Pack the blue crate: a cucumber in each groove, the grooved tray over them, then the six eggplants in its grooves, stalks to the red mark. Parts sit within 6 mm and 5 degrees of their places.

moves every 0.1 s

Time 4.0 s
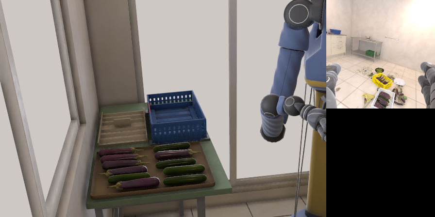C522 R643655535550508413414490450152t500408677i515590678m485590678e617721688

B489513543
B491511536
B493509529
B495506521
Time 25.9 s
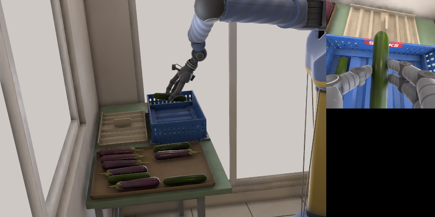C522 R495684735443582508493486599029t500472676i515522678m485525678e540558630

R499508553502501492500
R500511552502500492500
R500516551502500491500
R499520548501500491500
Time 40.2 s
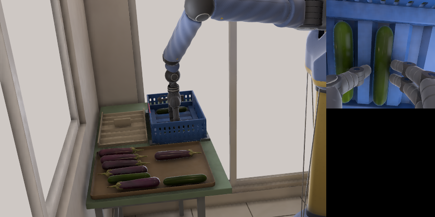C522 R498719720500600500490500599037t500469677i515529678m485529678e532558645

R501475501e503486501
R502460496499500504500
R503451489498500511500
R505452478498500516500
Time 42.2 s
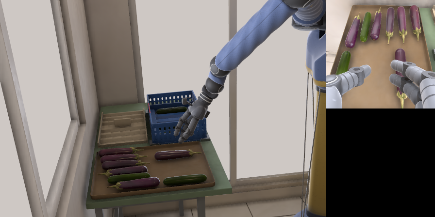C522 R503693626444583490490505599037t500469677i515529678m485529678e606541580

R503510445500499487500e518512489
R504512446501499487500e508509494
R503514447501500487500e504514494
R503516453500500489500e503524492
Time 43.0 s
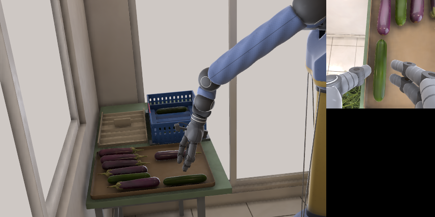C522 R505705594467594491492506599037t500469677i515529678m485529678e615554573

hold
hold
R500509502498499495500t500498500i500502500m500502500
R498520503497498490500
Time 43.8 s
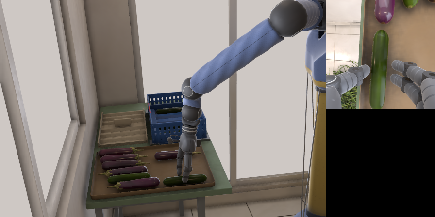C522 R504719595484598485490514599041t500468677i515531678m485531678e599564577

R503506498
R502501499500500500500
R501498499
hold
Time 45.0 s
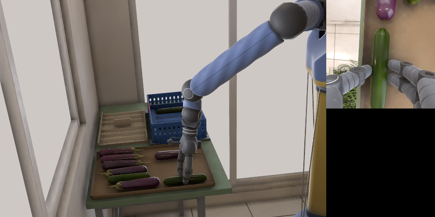C522 R504720594484598485490514599031t500472677i515525678m485526678e598566577

Rt500511497i500497498m500494499
Ri500495499
Rt500508498i500494498
Rt500507498
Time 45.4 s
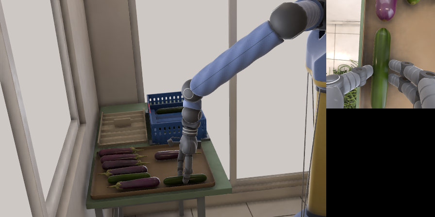C522 R504720594484598485490514599029t500474676i515525678m485525678e598566577

hold
hold
R501487501
R501474502
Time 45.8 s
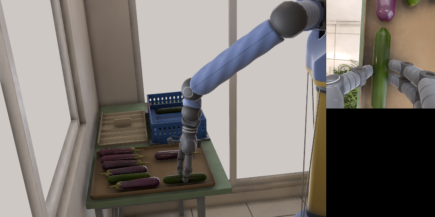C522 R504717594484598485490514599028t500474676i515525678m485525678e599565577

R501459504500500501500
R502450507500500503500e511470502
R502449514500500507500e517471500
R501454523500500511500e523478497
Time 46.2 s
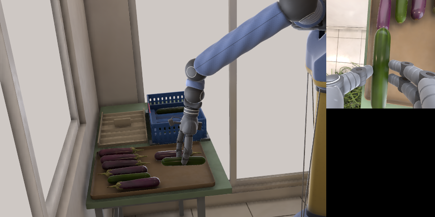C522 R504698599477596485489513599028t500474676i515525678m485525678e605552577

R500461533500500513500
R500466541500501515500
R500472547500501516500
R500477550500500516500e509506495
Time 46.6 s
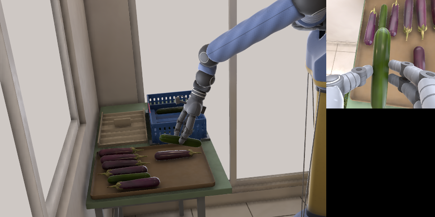C522 R503686614459590484488511599028t500474676i515525678m485525678e615547575

R499482552500500516500i500495499m500493498e501510496
R499485553500501516500e497516496
R500488554501501516500e494521496
R500490554501501515500
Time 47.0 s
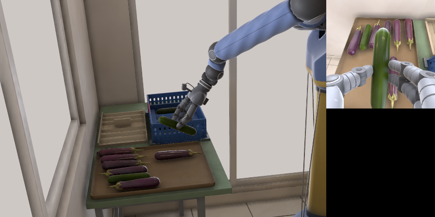C522 R502679636439578485486508599028t500474676i515525678m485525678e614551574

R499492555500502513500
R498493555500502512500e470527505
R499495555501501509500
R499497555501501507500
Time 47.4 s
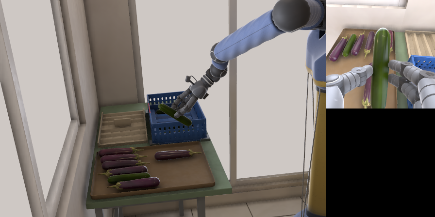C522 R501677662426566487486504599028t500474676i515525678m485525678e600560578

R499498554501502505500
R499499551e443510531
R499499548501501499500
R498500547502501497500
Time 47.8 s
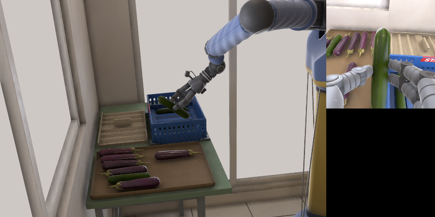C522 R500677684424565490489502599028t500474676i515525678m485525678e576562591

R498500546501500496500
R498501548501500494500
R498503551502501491500e451489555
R497505553502501489500e461497546
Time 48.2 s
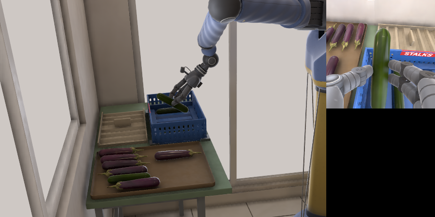C522 R498679702430571493490500599028t500474676i515525678m485525678e552556615

R497505553503501488500e467504541
R497507554503500486500
R497510553503501485500
R497513553503501484500
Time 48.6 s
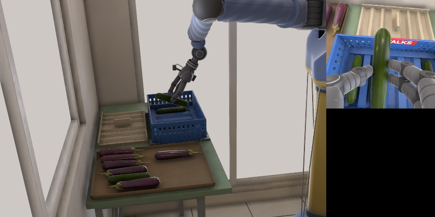C522 R497684727448585497491498600028t500474676i515525678m485525678e539558632

R496515551503501484500
R496518550504500484500
R497522548504500485500
R498528543503501486500
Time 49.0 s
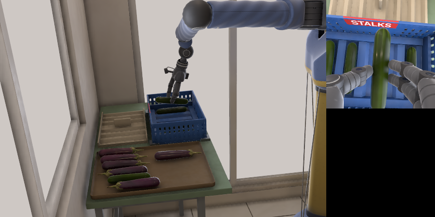C522 R496694749470595501490496599028t500474676i515525678m485525678e529567646

R498533536503501487500
R499533523502500490500
R500526512502500494500
R501513504
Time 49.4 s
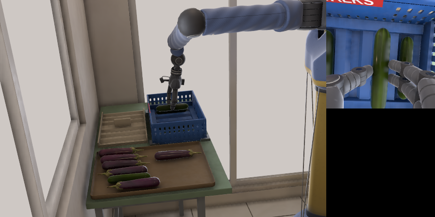C522 R495708757482598503490495599028t500474676i515525678m485525678e524577656

hold
hold
hold
R502506500
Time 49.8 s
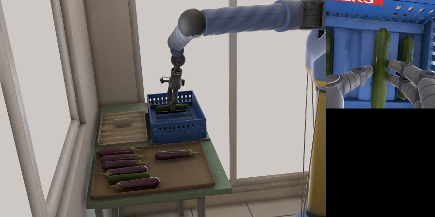C522 R495708757482598504490495599028t500474676i515525678m485525678e524577656

R502514500
R501518500t500506498m500492497
R501516500
R502513500
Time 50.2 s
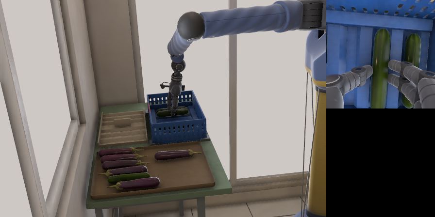C522 R495716757482598503490495599028t500473676i515524678m485524677e524580657

R502509501
hold
hold
R502498500
hold
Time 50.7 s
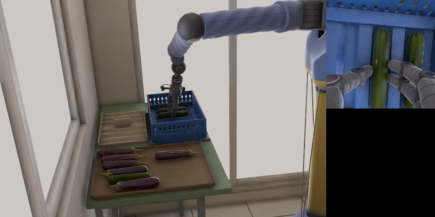C522 R495718757482598504490495599028t500473676i515524678m485524677e523582658

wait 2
Rt500504499i500498499m500497499
Rt500501500i500499500m500499500
Rt500498500i500502500m500502500
Rt500497500i500503500m500503500
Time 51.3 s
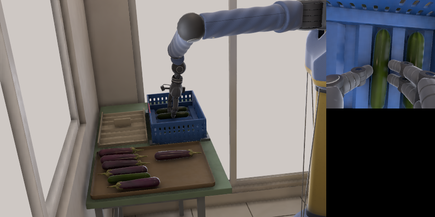C522 R495718757482598504490495599029t500473677i515524678m485525677e524582658

Rt500496500i500504500
Ri500504500m500503500
hold
R501499501m500502500
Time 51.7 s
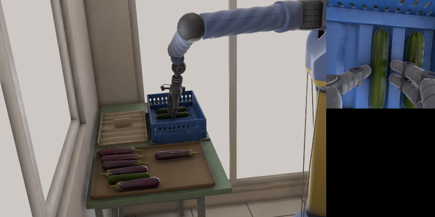C522 R495718757482598504490495599036t500469677i515528678m485528677e524582658

R501491500
R501478498
R499467491500499503500
R496463480499499507500
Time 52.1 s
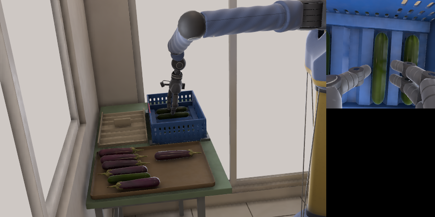C522 R495712756482598504490494599038t500469677i515529678m485529678e525578654

R493465467499500511500
R490470459499500513500e518478465
R488475453498500514500
R487480451498500515500
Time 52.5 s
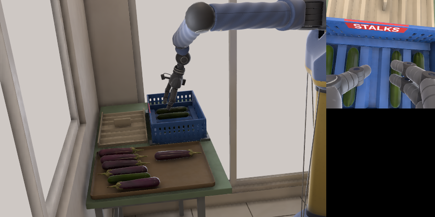C522 R490697738464593502491494599038t500469677i515529678m485529678e533568639

R487484450498500515500
R487486449498500515500
R487488449499500515500e531496457
R488490448499500514500e535501454
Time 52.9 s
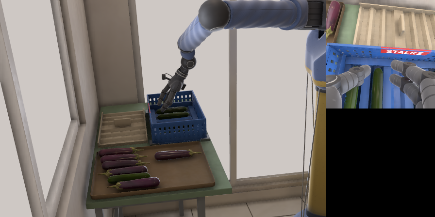C522 R484692719447585500492495600038t500469677i515529678m485529678e545564621

R487490448499501512500e538507453
R486492449499501510500e541508454
R486493448499500507500
R486494448500500505500
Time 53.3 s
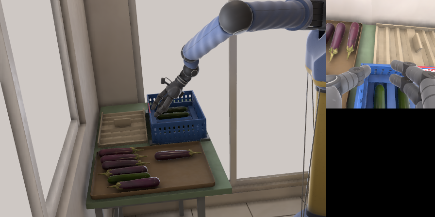C522 R476689694433574499493495600038t500469677i515529678m485529678e562565602

R486495449e540504466
R485495447500501499500e534499474
R484495448500501496500e528494481
R484497448501500494500e521492487
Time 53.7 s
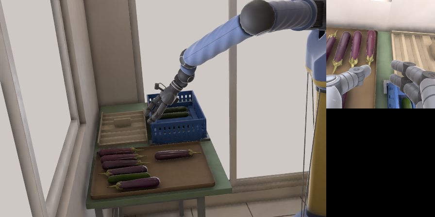C522 R469687671434575500494495600038t500469677i515529678m485529678e578563590

R484498448502500491500e515490492
R484498447502500488500e508489497
R484499447502500486500e499490503
R483500447501500484500e491492508
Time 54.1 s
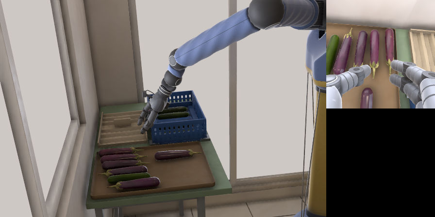C522 R462688651445583502494494600038t500469677i515529678m485529678e582558588

R483502447501500483500e482496513
R483504447501500482500e473498519
R484506448502500482500e465503524
R484509448502500482500e459509529
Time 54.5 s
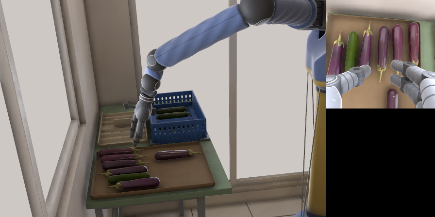C522 R454691625471596505492493599038t500469677i515529678m485529678e574556594

R485513450501500483500
R485518454500500484500
R487521463500500487500
R492524475500500490500
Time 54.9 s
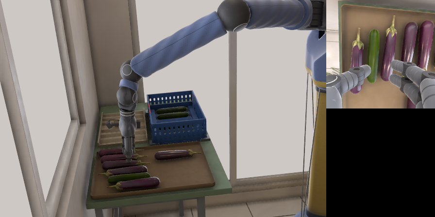C522 R448699605494599508491492599038t500469677i515529678m485529678e556564607

R497521486499500494500
R500510495
hold
R503497501499499500500
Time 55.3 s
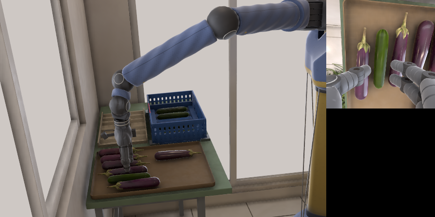C522 R446705601499600508491492599038t500469677i515529678m485529678e550570613

hold
hold
hold
R502499500
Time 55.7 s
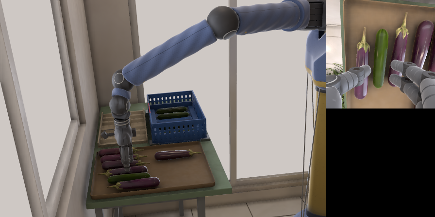C522 R446705602499600507490493599038t500469677i515529678m485529678e550570613

R503499500
hold
hold
hold
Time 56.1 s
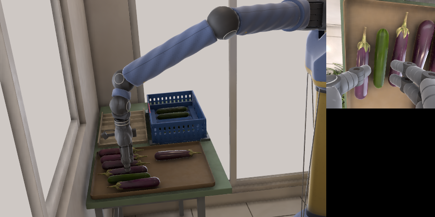C522 R446705601499600507490493599038t500469677i515529678m485529678e550570613

R501509501503501500500
R500519501506502501500
R500521501505501501500
R501515501503500501500
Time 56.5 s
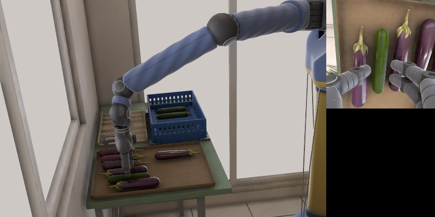C522 R446712601499599513491487599038t500469677i515529678m485529678e549577613

R503507502
R503500500500500500500
hold
hold
